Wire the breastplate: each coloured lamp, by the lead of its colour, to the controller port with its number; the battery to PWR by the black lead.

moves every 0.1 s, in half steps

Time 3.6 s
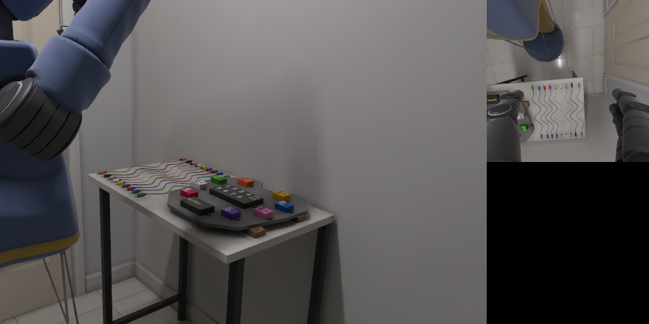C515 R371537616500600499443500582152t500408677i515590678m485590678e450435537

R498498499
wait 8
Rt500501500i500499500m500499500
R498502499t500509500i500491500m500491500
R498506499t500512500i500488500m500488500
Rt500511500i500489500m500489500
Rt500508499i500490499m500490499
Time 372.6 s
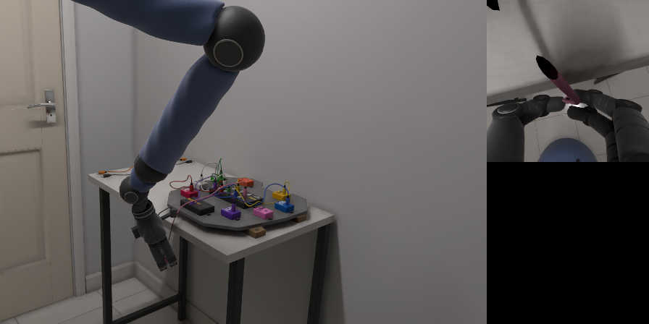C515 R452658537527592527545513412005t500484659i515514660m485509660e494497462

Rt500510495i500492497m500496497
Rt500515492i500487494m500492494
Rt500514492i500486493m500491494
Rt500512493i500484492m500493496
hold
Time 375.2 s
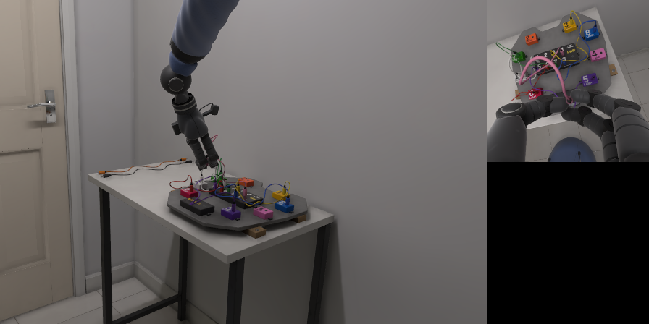C515 R482583543527590534545519413000t500489658i515513661m485501656e495460419

R624490532
R626498523506500498500t500512493i500481489m500496497
R623510511t500514491i500483491
R614534493506500498500
R596556481
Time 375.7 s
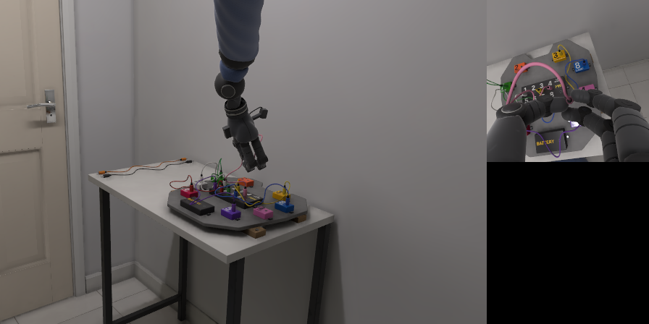C515 R514586548527589537545522414000t500490658i515513661m485501656e494460416

R568574476e504510514
R542576485e507512527
R519562493e507514527
R507542494e505512519
R498518494e503506510
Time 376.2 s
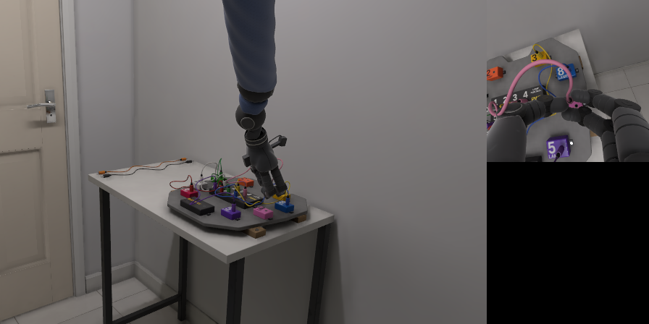C515 R526603545527589538545523414000t500490658i515513661m485501656e495463421

Rt500511493i500485493m500498498
Rt500507496i500488495m500501500
R498498499t500506497i500489496m500502501
Ri500489495m500501501
hold
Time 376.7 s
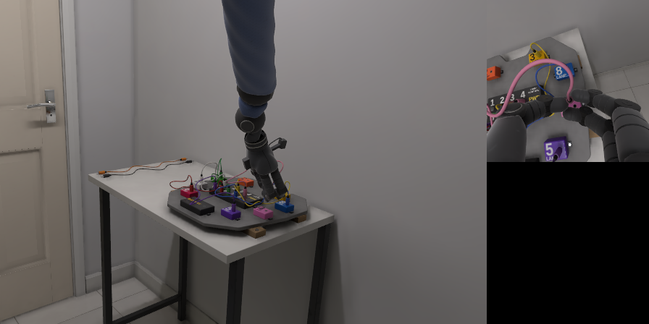C515 R526604544527588538545523414000t500489658i515514662m485503657e495463421

hold
hold
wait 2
R496494499
hold
hold
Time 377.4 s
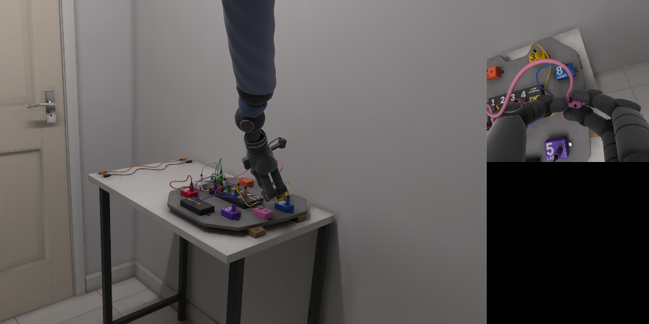C515 R526603544527588538545523414000t500489658i515514662m485503657e495463421

hold
R495500495497494497500
R492502494495486495500
R490504494492480494500
R490504494490478492500
